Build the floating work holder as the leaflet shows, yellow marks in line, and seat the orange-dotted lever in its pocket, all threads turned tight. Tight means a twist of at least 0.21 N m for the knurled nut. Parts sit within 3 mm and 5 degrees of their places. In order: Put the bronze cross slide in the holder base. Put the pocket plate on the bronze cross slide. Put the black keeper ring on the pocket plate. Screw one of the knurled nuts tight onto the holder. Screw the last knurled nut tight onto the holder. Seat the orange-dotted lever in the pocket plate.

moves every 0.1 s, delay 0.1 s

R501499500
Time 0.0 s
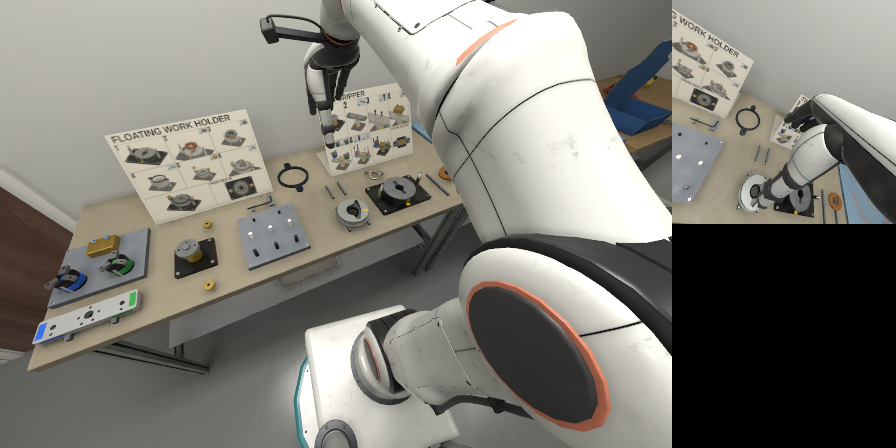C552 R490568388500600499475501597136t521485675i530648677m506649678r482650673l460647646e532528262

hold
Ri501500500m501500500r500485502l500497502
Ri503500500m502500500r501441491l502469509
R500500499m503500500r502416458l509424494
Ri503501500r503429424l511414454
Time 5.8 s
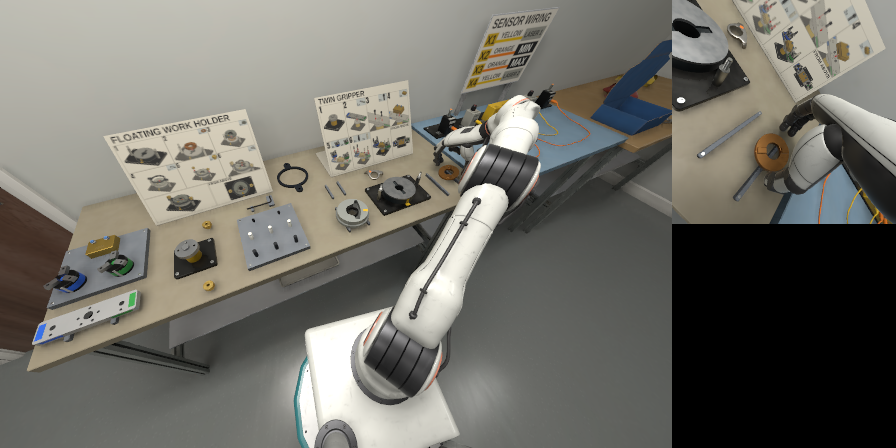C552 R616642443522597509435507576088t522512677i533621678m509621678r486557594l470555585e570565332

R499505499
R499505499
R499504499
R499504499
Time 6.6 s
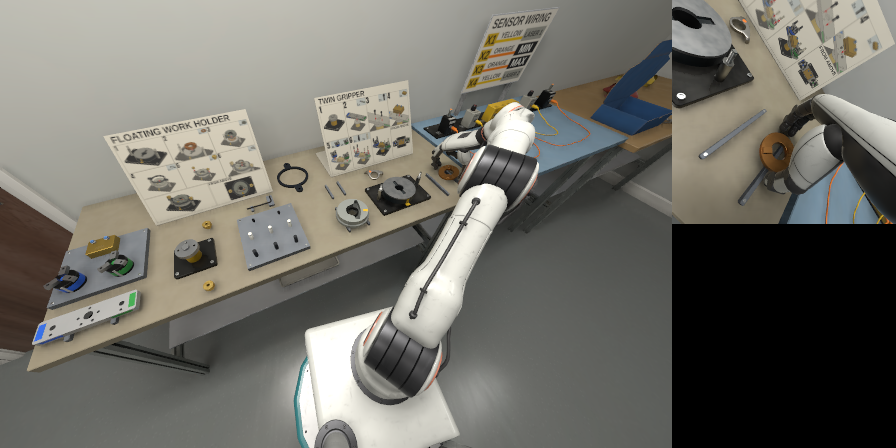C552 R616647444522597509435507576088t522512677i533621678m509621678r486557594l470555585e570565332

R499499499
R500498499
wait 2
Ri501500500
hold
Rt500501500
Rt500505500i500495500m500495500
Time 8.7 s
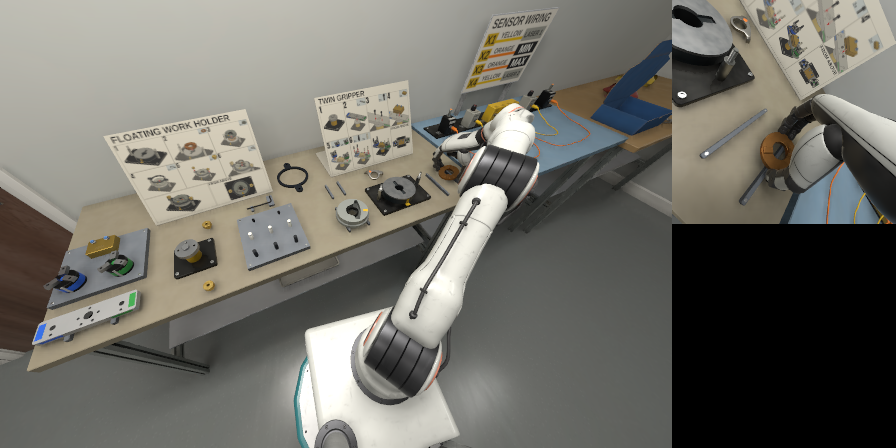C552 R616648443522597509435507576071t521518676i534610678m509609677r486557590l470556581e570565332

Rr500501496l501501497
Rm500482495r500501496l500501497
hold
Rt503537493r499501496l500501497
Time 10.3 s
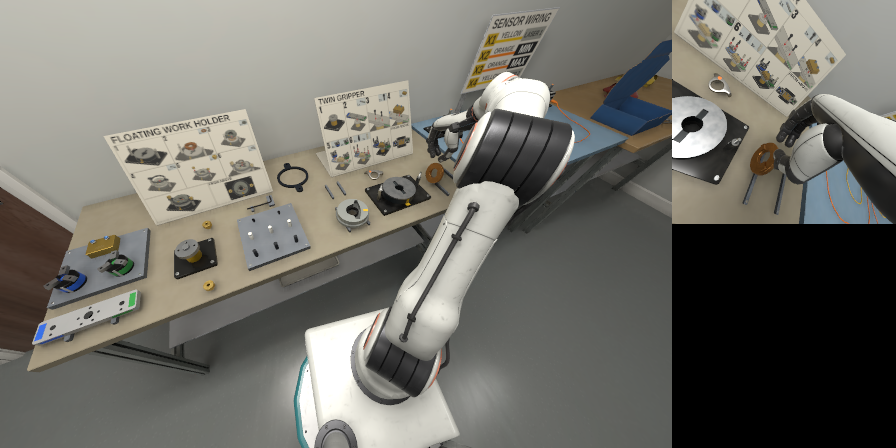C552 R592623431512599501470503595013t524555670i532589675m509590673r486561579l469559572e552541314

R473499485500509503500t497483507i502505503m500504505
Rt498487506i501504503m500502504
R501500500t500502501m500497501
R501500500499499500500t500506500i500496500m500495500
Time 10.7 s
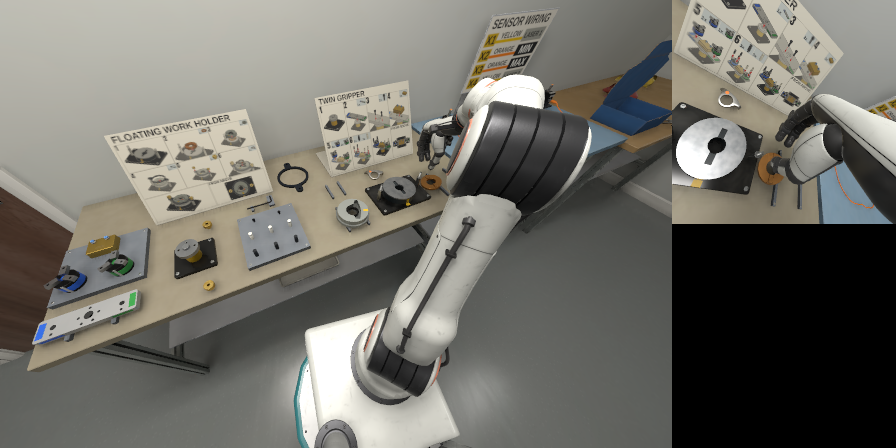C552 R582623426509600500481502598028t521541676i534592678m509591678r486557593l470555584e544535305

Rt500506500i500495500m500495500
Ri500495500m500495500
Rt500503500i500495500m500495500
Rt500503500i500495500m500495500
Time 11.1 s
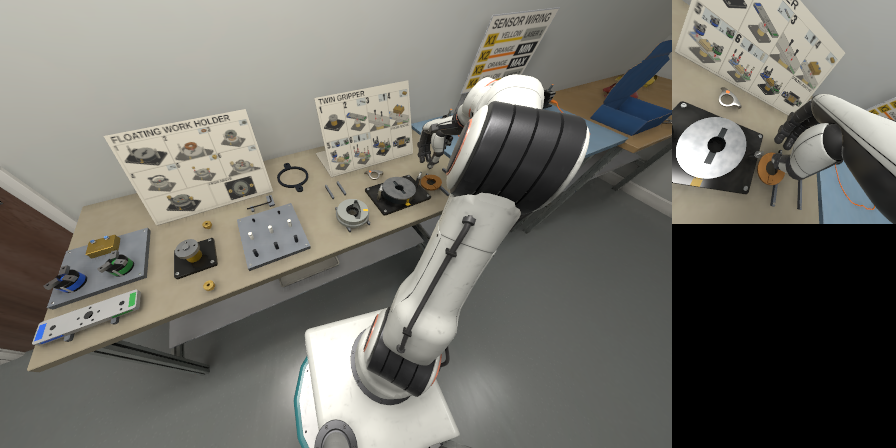C552 R582623426509600499480503598017t522548676i533587678m509585678r486557593l470555584e544535305

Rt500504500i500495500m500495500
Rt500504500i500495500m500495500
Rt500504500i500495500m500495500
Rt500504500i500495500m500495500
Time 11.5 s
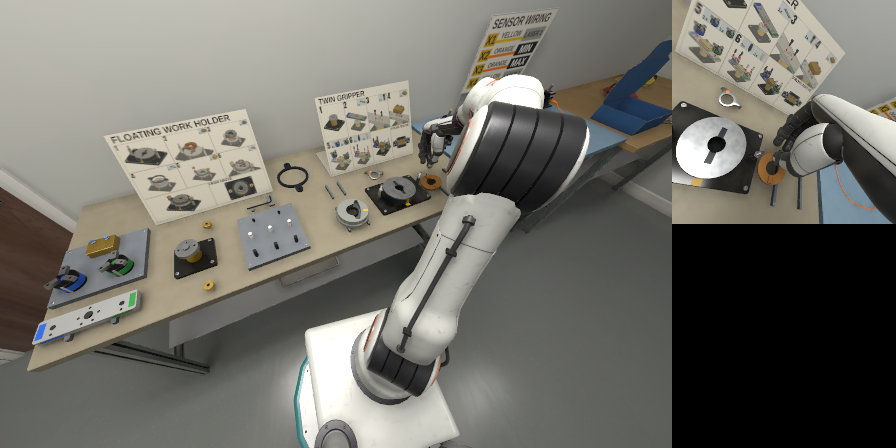C552 R582623426509600499480503598006t522552676i534580678m509579678r486557593l470555584e544535305

Rt500504500i500495500m500495500
R500500499t499497500i500505500m500506500
R502502499500497499500t499490500i500513500m500513500
R505505500500493498500t500484500i500516501m500518500
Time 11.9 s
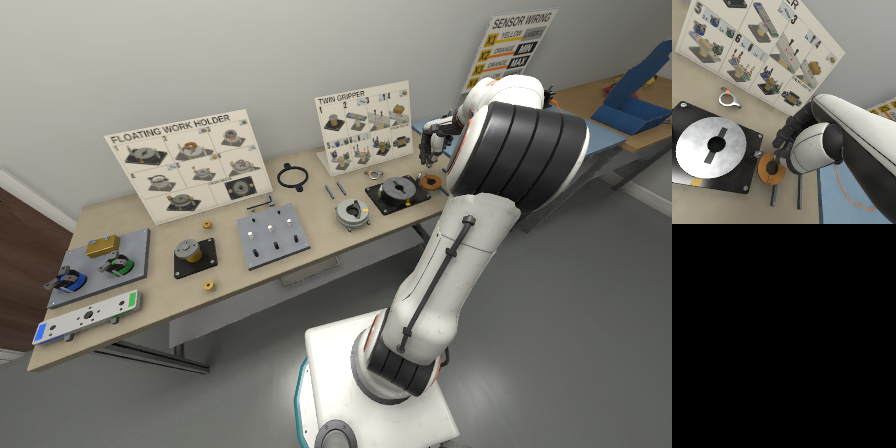C552 R582624426509600499479503598003t521554677i534578678m509578678r486557593l470555584e544535305

R508508500500489498500t500482500i500517500m500518500
R510511500500486497500t500482500i500517500m500518500
R511513501500484496500t500482500i500518499m500518500
R512514501501483496500t500482500i500518500m500518500
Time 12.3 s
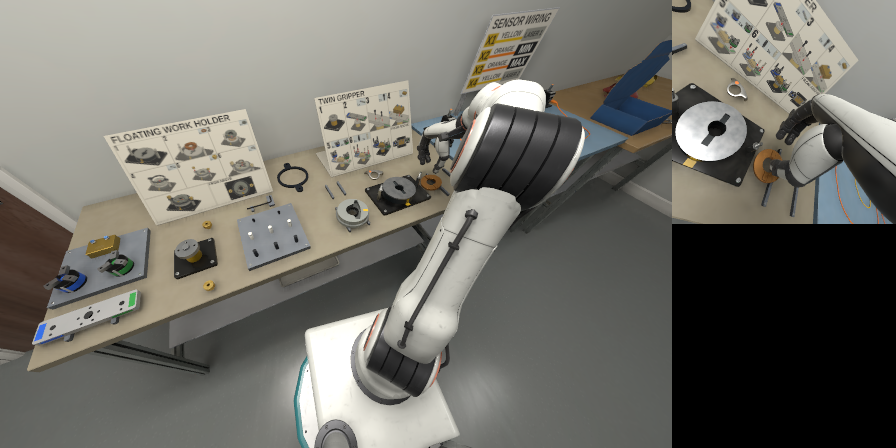C552 R586628427513599501462504592047t521532677i534601678m509601678r486557593l470555584e547537309

R513514501501483497500t500482500i500517500m500517500
R512513500501484497500
R511514500501486497500
R509515500501488497500
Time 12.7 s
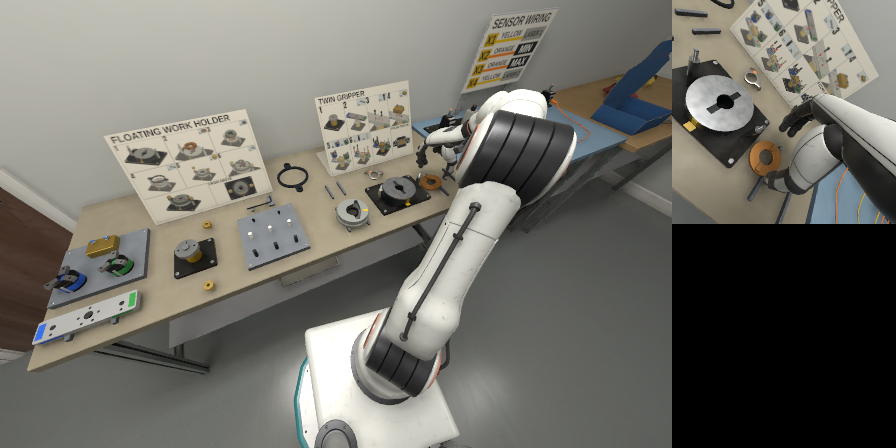C552 R592634428518598507440505580086t521513677i534620678m509620678r486557593l470555584e553542314

R505517499500493498500
R501515499
R499508499
hold
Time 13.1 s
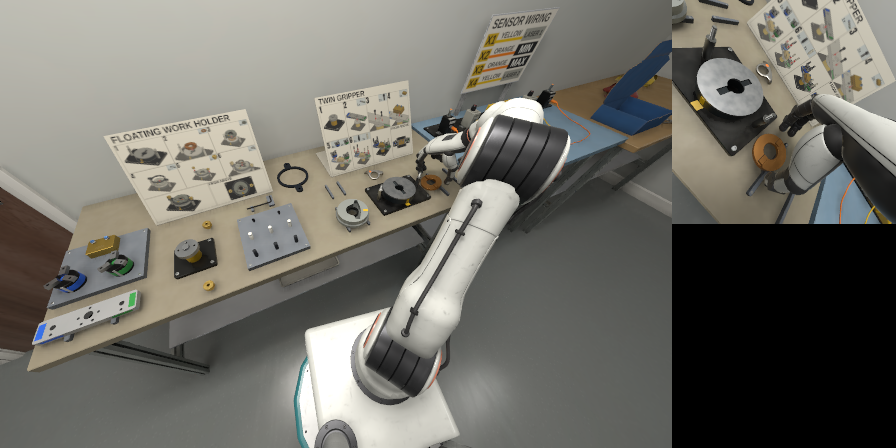C552 R594641428519598508434506575088t521512677i534620678m509621678r486557593l470555584e556545317

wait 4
R499500499
R499503499
R499505499
R498505498501500500500
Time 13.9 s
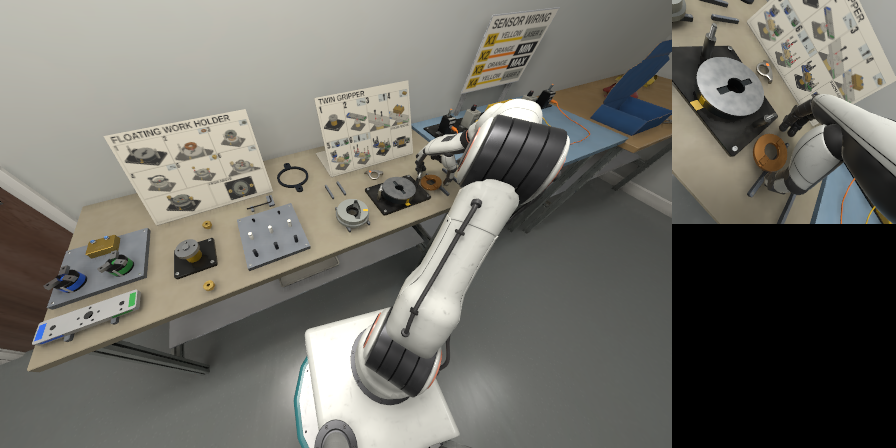C552 R594642428519598508434506575088t521512677i534620678m509621678r486557593l470555584e556545318

R498504498
R499504499
R500504499
R500505499
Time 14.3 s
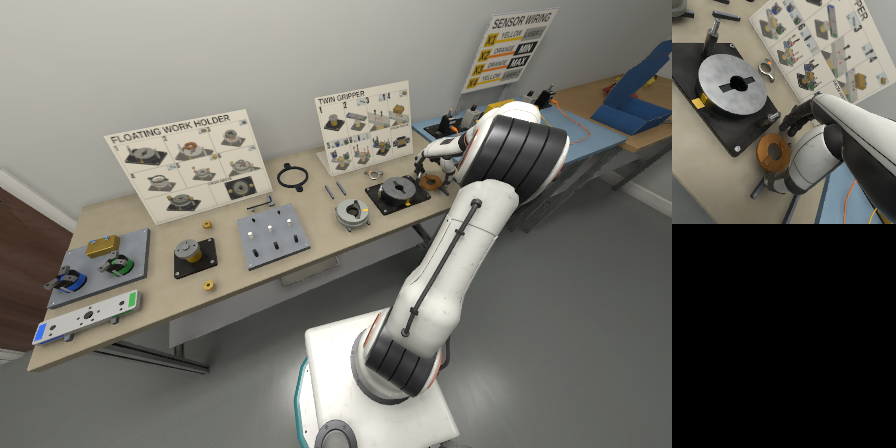C552 R593644428519598509434506575088t521512677i534620678m509621678r486557593l470555584e556545318

R500504499
R499505499
R499505499
R499505499
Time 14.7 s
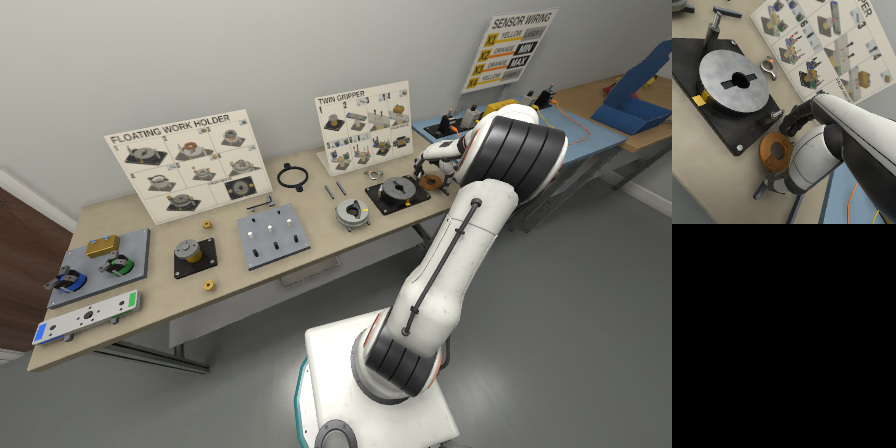C552 R593647428519598509434506575088t521512677i534620678m509621678r486557593l470555584e556546318

R500504499
R500499499
Ri500501500
hold
hold
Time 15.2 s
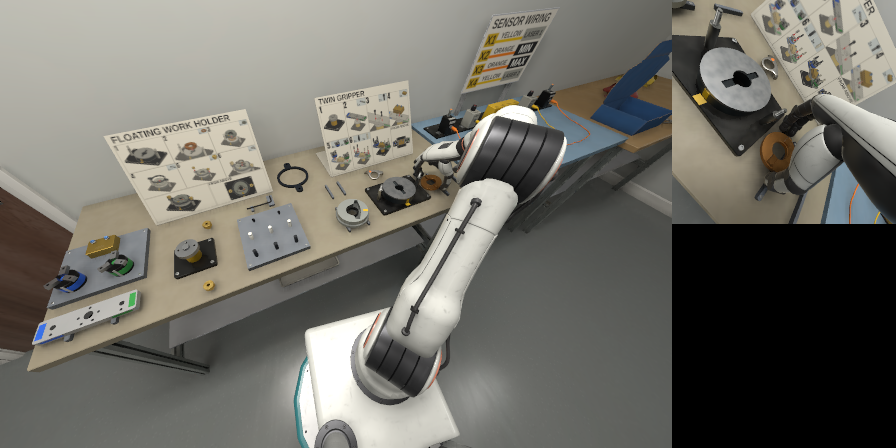C552 R593648428519598509434506575088t521512677i534621678m509621678r486557593l470555584e557546319

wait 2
Rt500502500i500499500m500498500
Rt500505500i500496500m500495500
hold
Rt500505500i500496500m500495500
Rt500505500i500495500m500495500
Rm500495500
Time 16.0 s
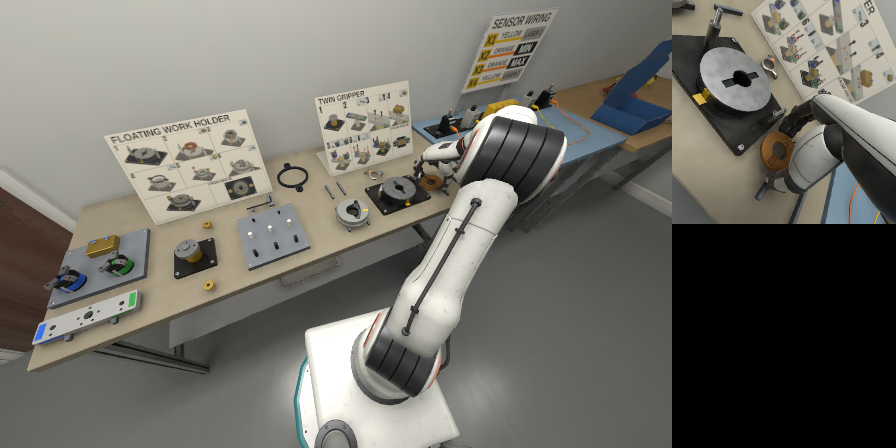C552 R594648428519598509434506575080t521515677i534617678m509616678r486557593l470555584e557546319

Rt500499500i500495500m500495500
Rt500499500i500495500m500499500
Rt500504500i500499500m500498500
Rt501519498i499494499m500493498r500500497l500500498
Rt502532495i499488498m500486496r500500496l501500496
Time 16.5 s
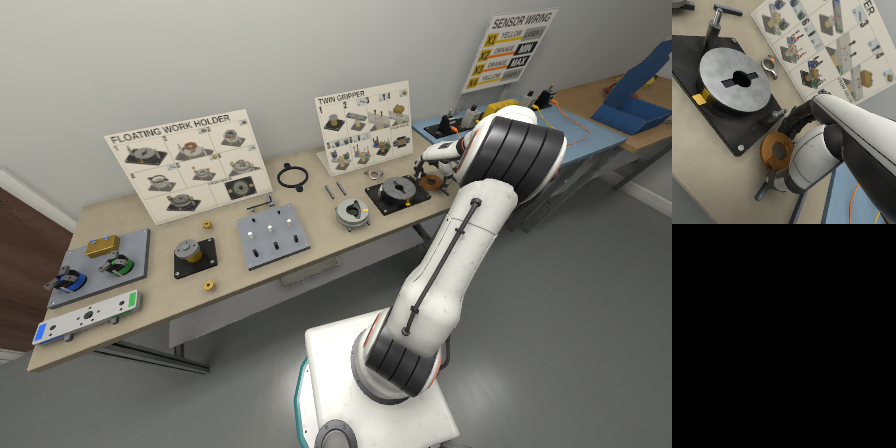C552 R593648428519598509434506575075t521515677i534612678m509612678r486557593l470555584e557546319

Rt503537493i499483497m500483495r500500496l501501496
Rt502535494r500500496l501501496
Rt502537493i498481497m500481495r500500496l501501496
Rr500501496
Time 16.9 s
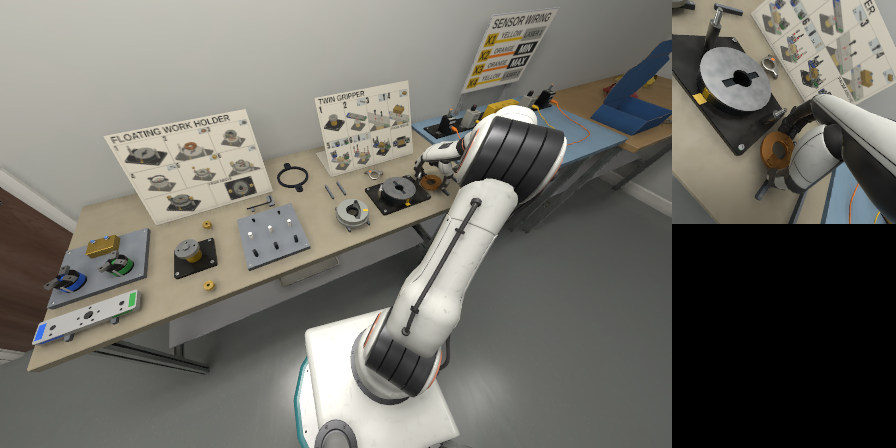C552 R594648428519598509434506575071t522519676i534611678m509611678r486557589l470556580e557546319

Rr500501496l500501497
Rr500501496l500501497
hold
Rr499501497l500501497
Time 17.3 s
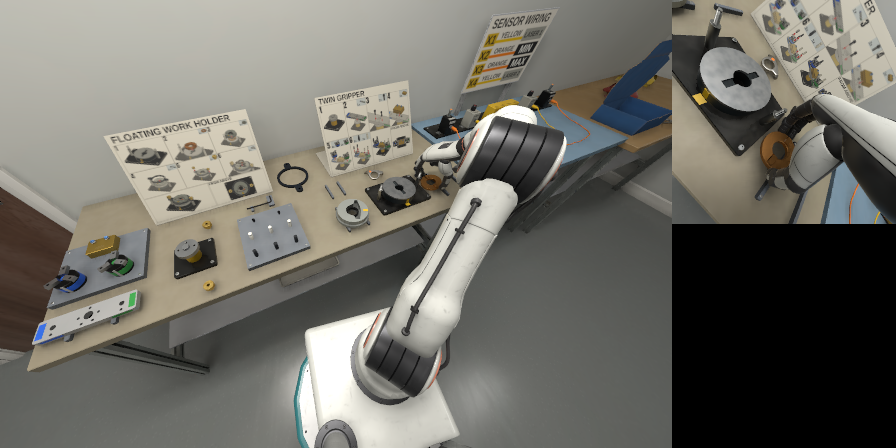C552 R593648428519598509434506575071t521519676i534611678m509611678r486558584l470557576e557546319

hold
Rr499502498l500501498
hold
hold
Rt503537493r500502499
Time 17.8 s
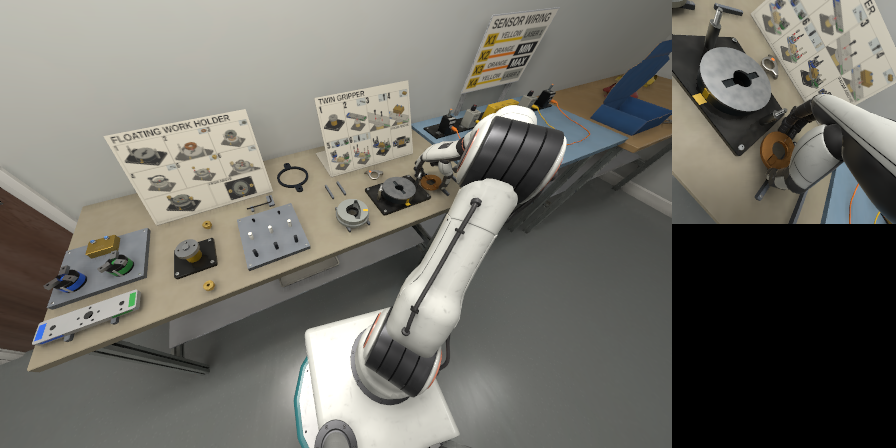C552 R593648428519598509434506575071t521519676i534611678m509611678r486561580l469559572e557546319

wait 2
R500488499
R499477499500502500500
R497471499500509501500
R493472498500514502500
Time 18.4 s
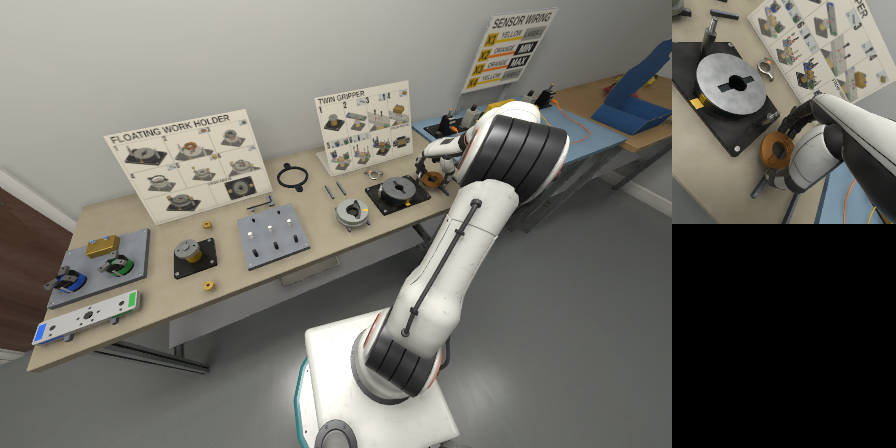C552 R593642428519598508436506577071t522519676i534611678m509610678r486561580l469559572e556545317

R492474497500517502500
R492474497500519502500
R492475496500519503500
R491476496500518503500
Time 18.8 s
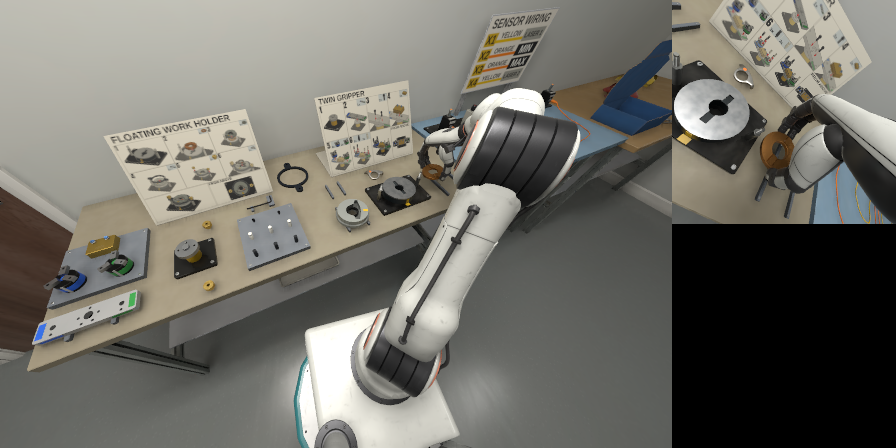C552 R590633427517599503459505591071t522519676i534611678m509610678r486561580l469559572e550540312

R488480495500518502500
R485486494500518502500
R482492493500518502500
R479495492501518502500
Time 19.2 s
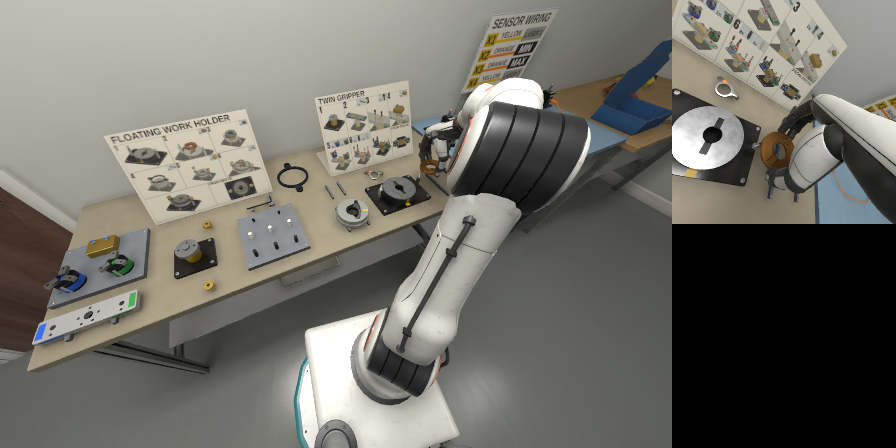C552 R585626425513599498485504599071t522519676i534611678m509610678r486561580l469559572e544535305

R477497491501518502500
R477497490501518502500
R478497490501518502500
R477497490501518503500
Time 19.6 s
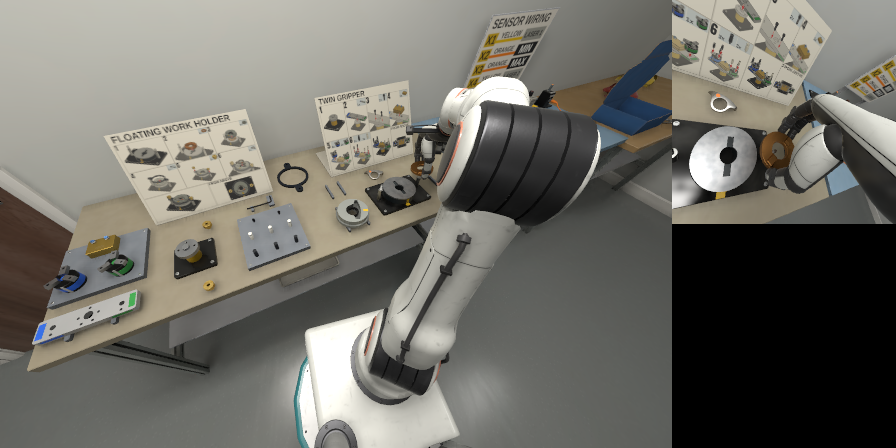C552 R576626421509600497513502599071t522519676i534611678m509610678r486561580l469559572e538532298

R478498491501518502500
R478498491501518502500
R477498490501518502500
R478499490501518502500
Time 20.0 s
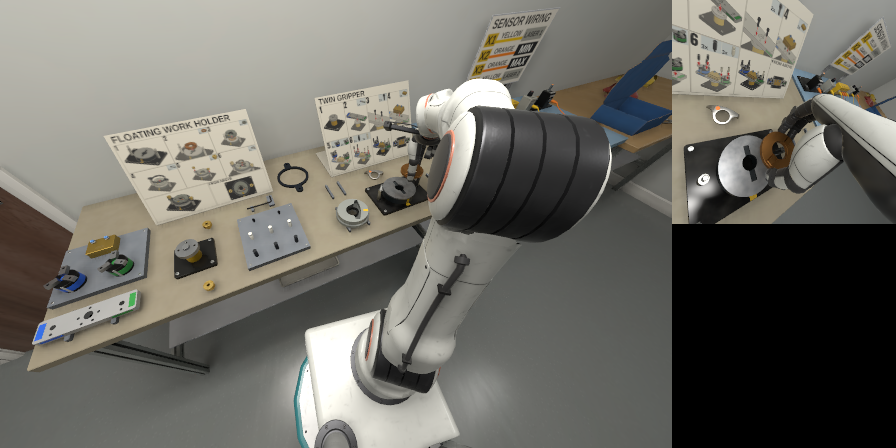C552 R566626417504600497540501592071t522519676i534611678m509610678r486561580l469559572e533530291

R480502491501519502500
R484506493501519502500
R491513496501517502500
R497519498501515501500
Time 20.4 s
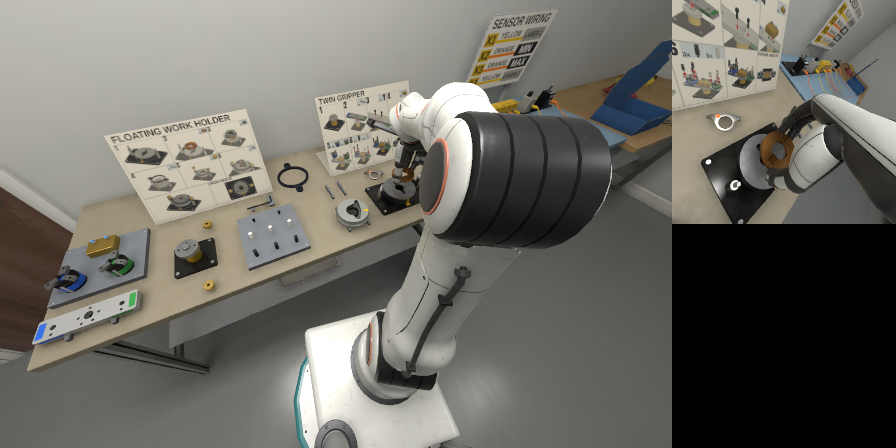C552 R559627414502600499561500579071t522519676i534611678m509610678r486561580l469559572e530529289

R499521499500509501500
R499518499
R500511498
hold
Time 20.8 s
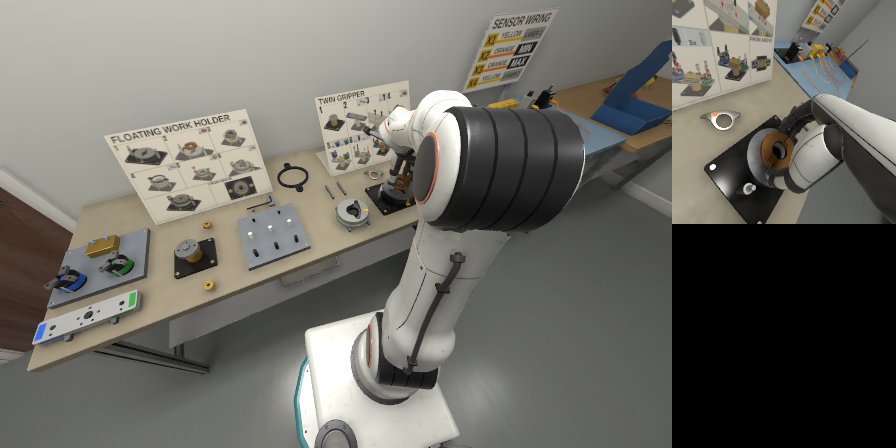C552 R558637414500600500572500569071t522519676i534611678m509610678r486561580l469559572e530530293

hold
hold
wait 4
R501499499
R503500499
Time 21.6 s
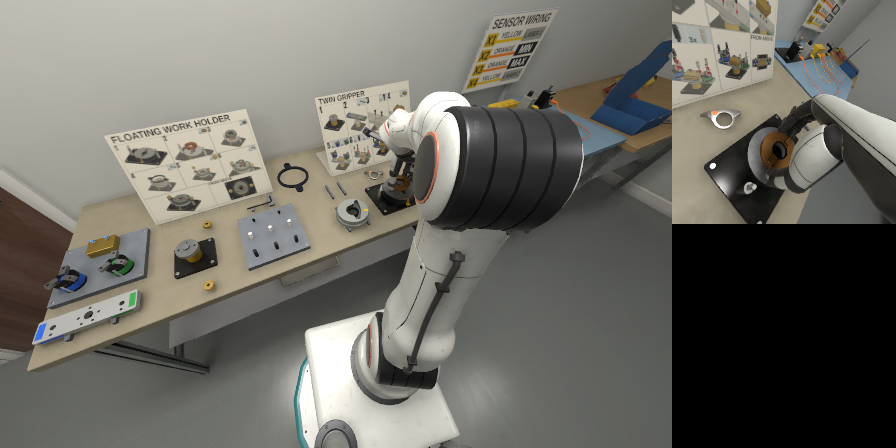C552 R558637414500600500572500570071t522519676i534611678m509610678r486561580l469559572e530530294

R504502499t501537493i498482498m499482496
R503503499
R501504499
R500504499
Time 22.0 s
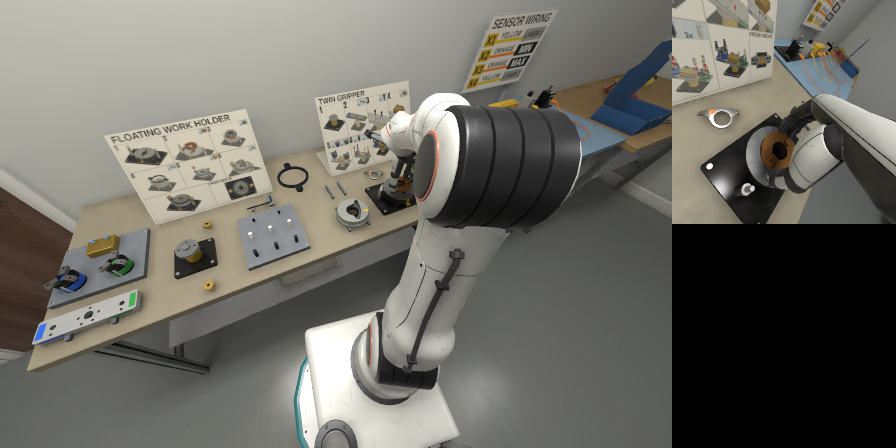C552 R560638414500600500572500570070t521519676i534611678m509610678r486561580l469559572e530530294

R500504499
R500503499501500500500
R500498499500500500500
hold
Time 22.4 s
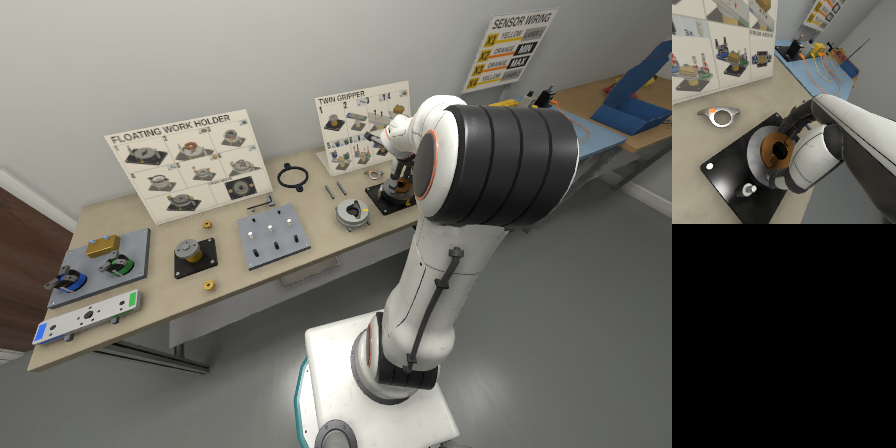C552 R560640414500600501572499570070t521519676i534611678m508610678r486561580l469559572e530530295

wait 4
R500499499t502530496i498486498m500485497
Rt501512499i499495499m500494499
Rt500499500i500501500m500501500
Rt500499500i500501500
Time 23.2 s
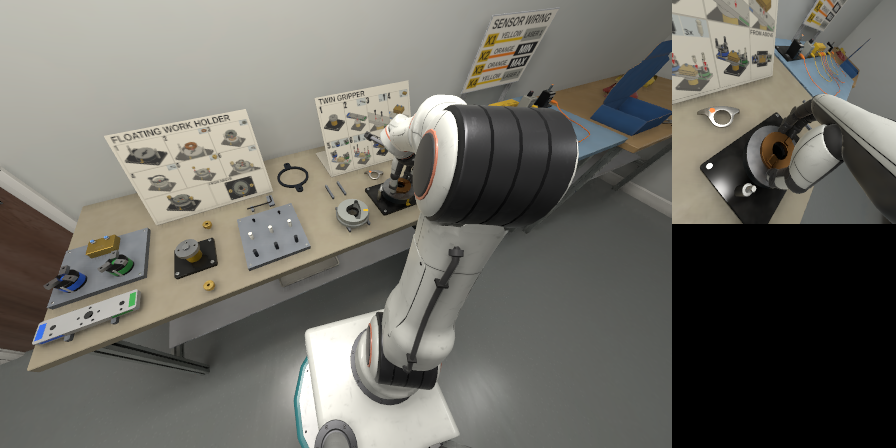C552 R560640414500600500572500570071t521518677i534611678m508610678r486561580l469559572e530530295

Rt500499500i500502500m500502500
Rt500499500i500502500m500502500
Rt500497500i500504500m500504500
hold
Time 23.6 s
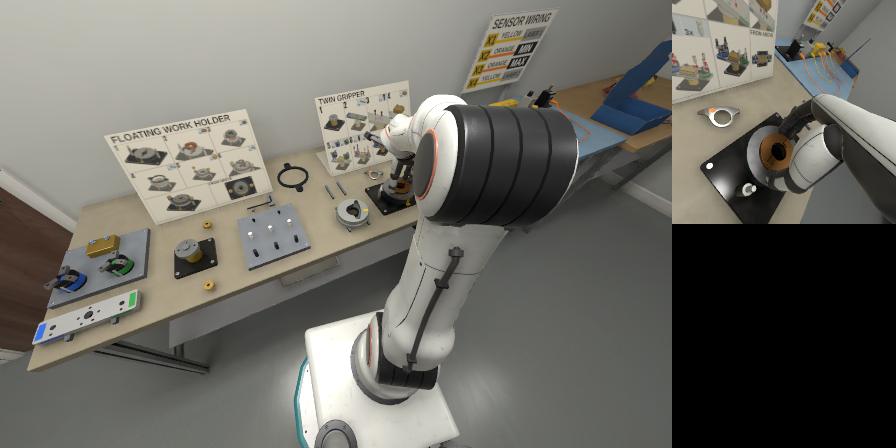C552 R560640414500600500572500570076t521516677i534613678m508613678r486561580l469559572e530530295

Rt500499500r500499502l500499502
Rt500501500r500497505l500499504
Rt500502500r500495507l500498504
Rt500502500r500498508l501498508
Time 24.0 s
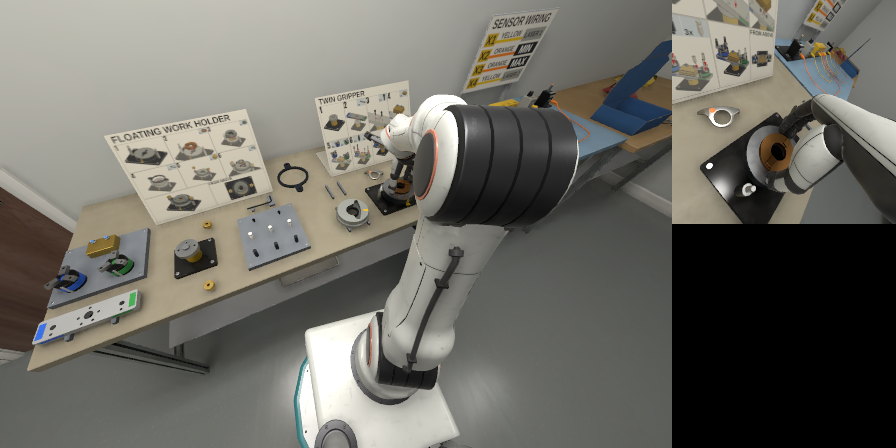C552 R560640414500600500572500570081t521514677i534616678m508616678r486561581l469558573e530530295

Rt500502500l501499505
R500499499t500499500i500503500m500503500r500500506l501500504
R499491497t500493500i500508500m500509500r500500503l501500502
R497482495t500487500i500513500m500514500r500500503l500500502
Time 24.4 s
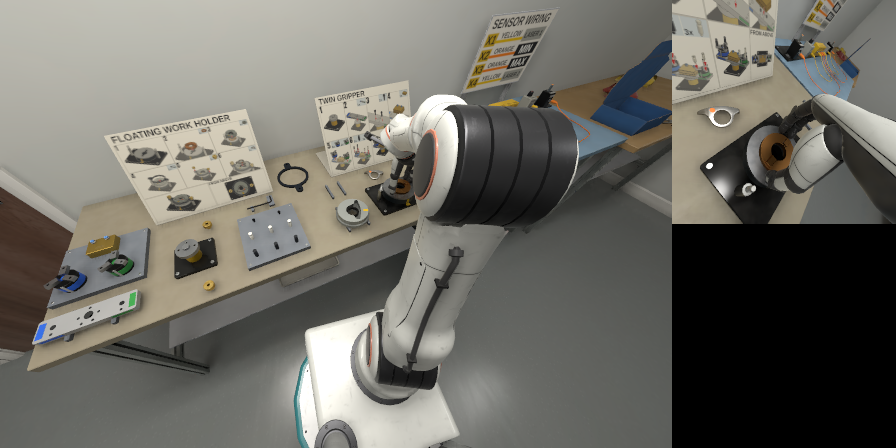C552 R560640414500600500572500570080t521516677i534617678m508616678r486558590l469556581e530530295

R488481484t500483500i500516500m500517500r500500502l500500502
R479485472t500484500i500515500m500516500l500500502
R473488464
R470488461l501499501
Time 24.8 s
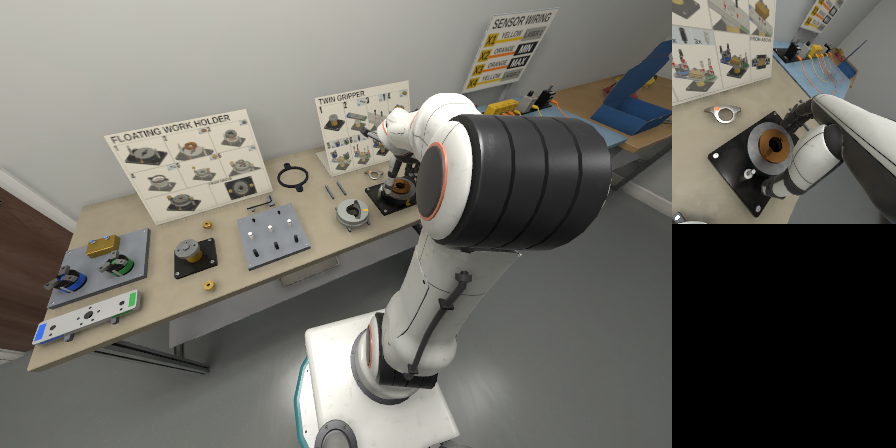C552 R555633407500600501572499570117t521498677i534636679m509636678r486557594l469556584e529529286

R469489460i500501500
R469489461
R466492465
R461495471498501501500
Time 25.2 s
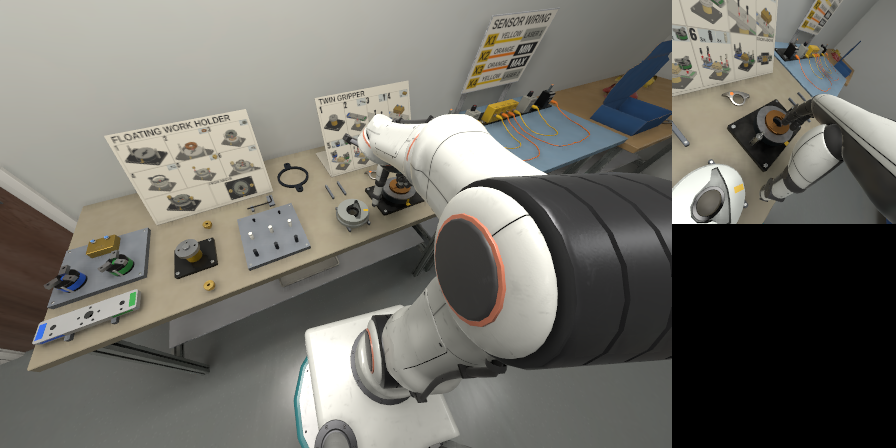C552 R542628391501600502572498570126t521493677i534640678m509640678r486557594l470555585e529528267

R456502484
R452508496
R457513505
R463514507
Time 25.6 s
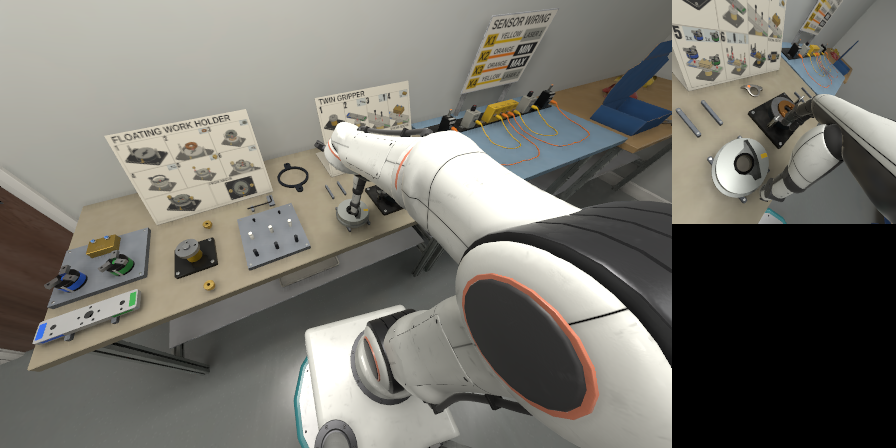C552 R524628383502600502573498569126t521493677i534640678m509640678r486557594l470555585e531528265

R477516504
R492516502
R499511500
hold
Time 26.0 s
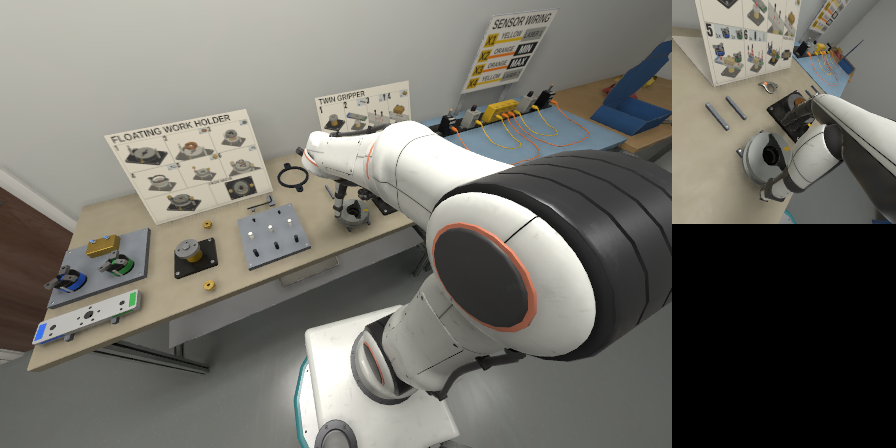C552 R513635385502600500573499569126t521493677i534640678m509640678r486557594l470555585e529528273

R501499499500500501500
hold
hold
R500500500
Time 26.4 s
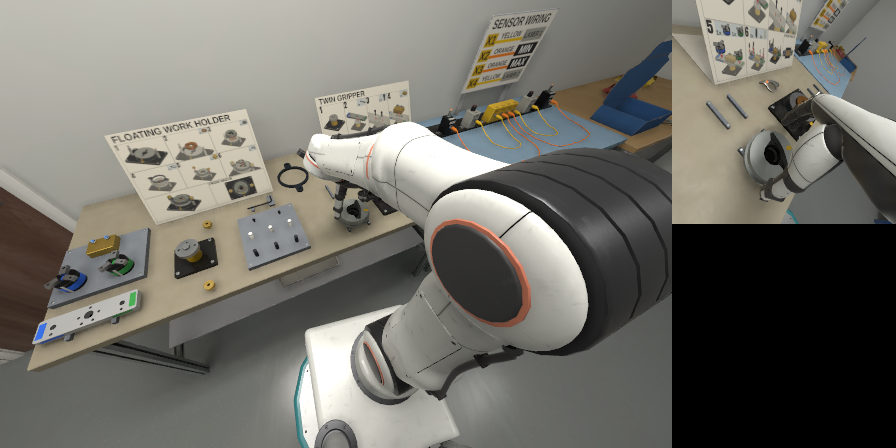C552 R513636385500600500573500569126t521493677i534640678m509640678r486557594l470555585e529528273

hold
hold
hold
hold
hold
R501500500
hold
R501500500
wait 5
R501506499500499500500
R502512499
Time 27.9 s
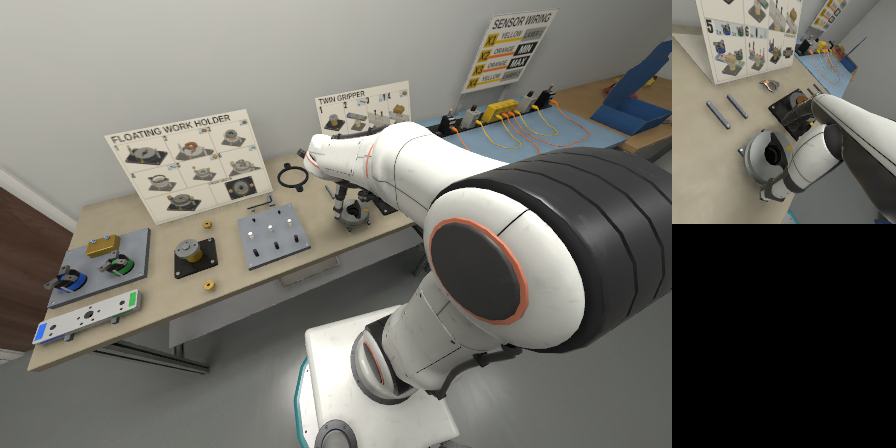C552 R513636385500600500572500569126t521493677i534640678m509640678r486557594l470555585e528528273

R502516499500499500500
R501515500
R501512500
R501509499
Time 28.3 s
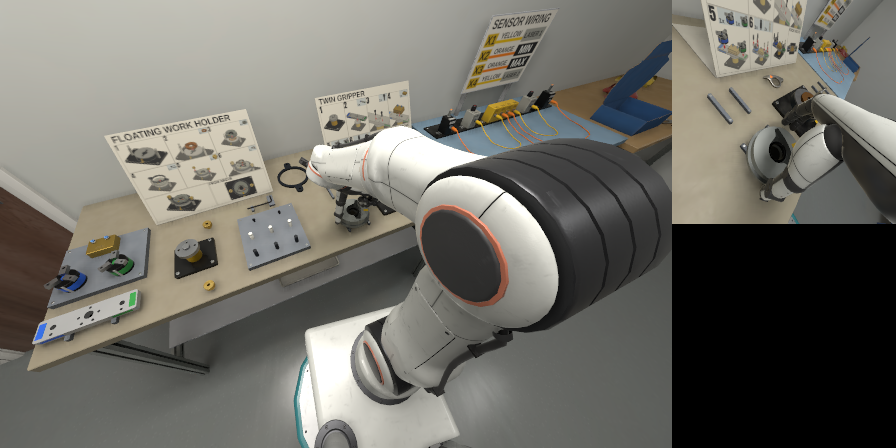C552 R514642385500600500572500570126t521493677i534640678m509640678r486557594l470555585e527528276

R501505499
hold
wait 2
Rt500505500i500496500m500496500
hold
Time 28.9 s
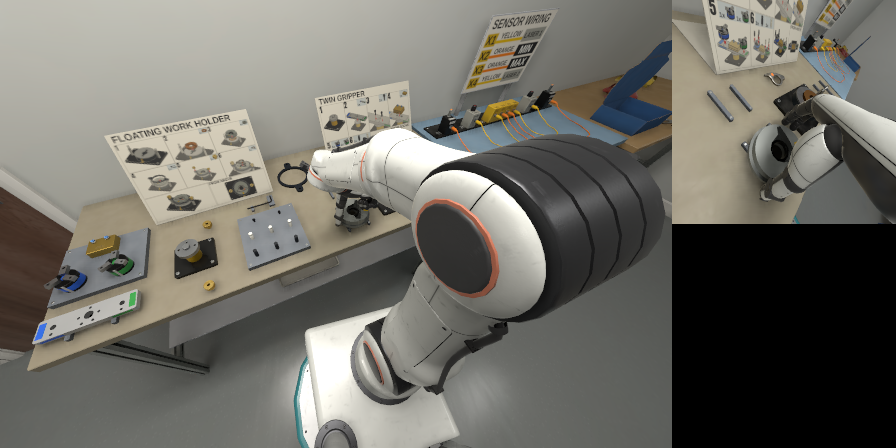C552 R514645385500600500571500570126t521493677i534640678m509640678r486557594l470555585e527528277

Rm500496500
Rt500504500i500497500m500496500
Rt500504500i500497500m500496500
Rt500504500i500497500m500496500
Rt500504500i500497500m501495500
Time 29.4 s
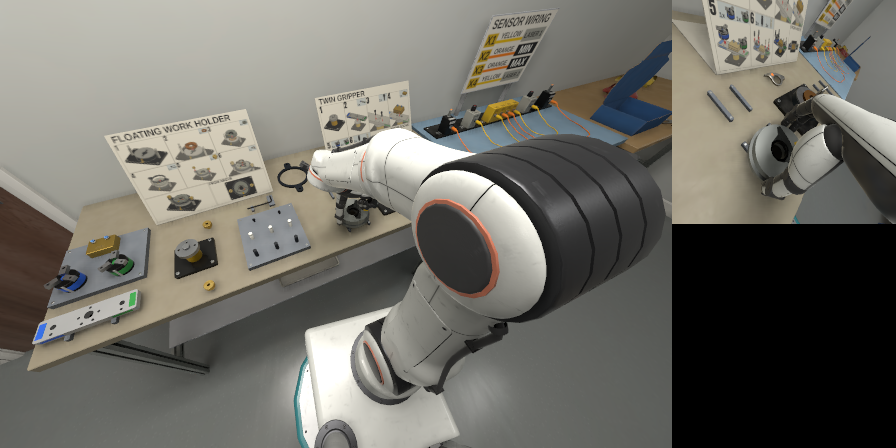C552 R514645385500600500572500570112t521501677i534634678m508634678r486557594l470555585e527528277

Rt500499500i500497500m501495500
Ri500497500m500495500
Ri500497500m500495500
Ri500497500m500500499
Ri500497500m500501500
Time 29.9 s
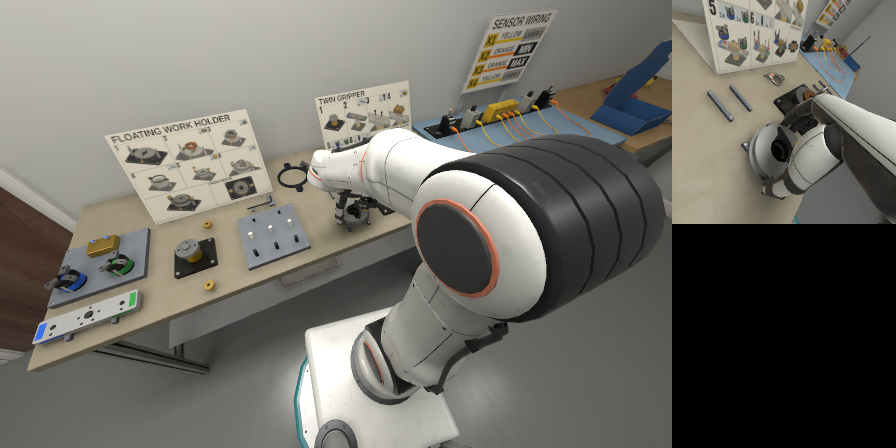C552 R514645385500600500571500570106t521500677i534629678m509628678r486557594l470555585e527528277

Ri500497500
Rt500505500i500499500m500497500
Rt501519501i499492500m500490499r500501496l500501497
Rt501532500i499486500m500484498r500500496l501500496
Rt502536499i499483500m499482498r500500496l501501496
Rt502537498i499481500m499481498r500500496l501501496
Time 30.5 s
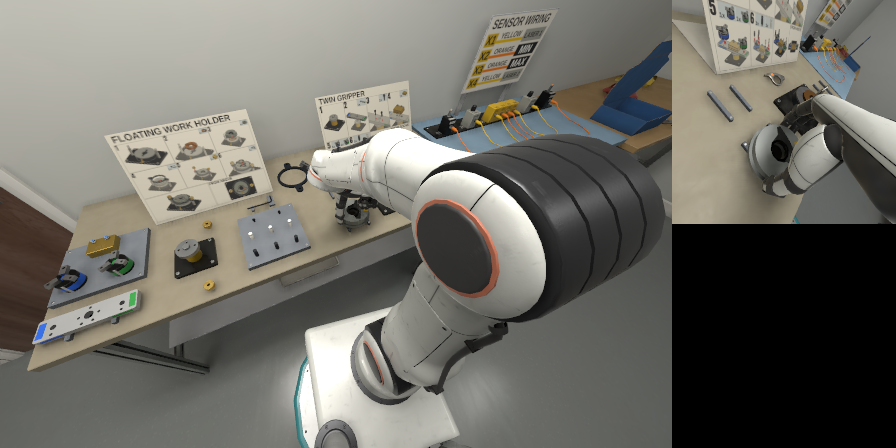C552 R514645385500600500571500570102t521504677i534627678m509627678r486557591l470556581e527528277

Rt502536498r500500496
Rr500501496l501501497
Rr500501496l500501497
hold
